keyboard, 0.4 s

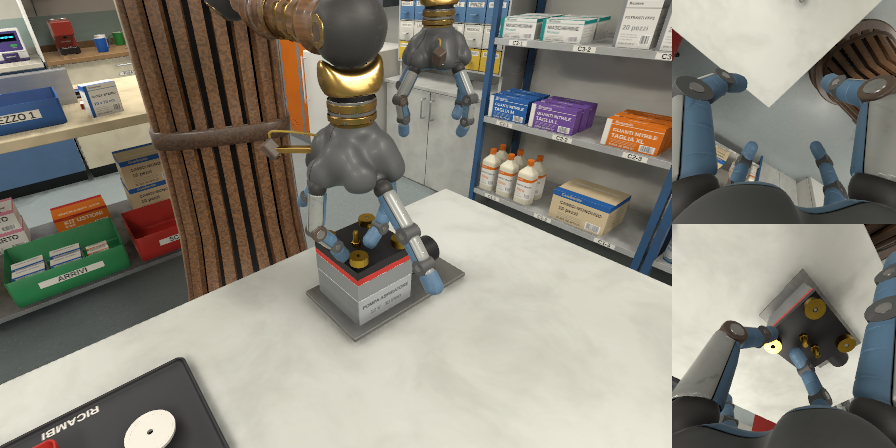R 12 331 484, 0 100 -1, 81 0 58, 30, tips 0 -25 179, 143 0 160, 1 25 179, -146 0 157. L 189 270 845, 0 100 0, -81 0 -58, 137, tips 0 78 179, 78 0 179, 0 -78 179, -77 0 179. Camera 472, -3 52 85, 100 5 0

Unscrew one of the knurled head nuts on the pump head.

R> d1 f4 s17 x1 L> d1 f1 s4 x1
